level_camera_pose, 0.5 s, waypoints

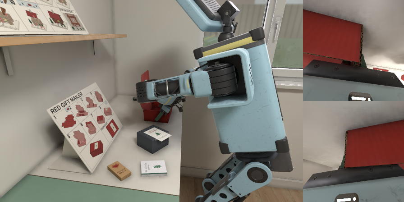R 104 512 1330, -50 84 19, -21 9 -97, 16. L 46 509 1104, -53 84 13, -22 1 -97, 14. Base. Camera 535, 1 34 94, 100 -2 0
R526628583450584519479509403016 L511627526447584513478501403014 B500500500

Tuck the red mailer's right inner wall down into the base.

R525628583450585519479509403012
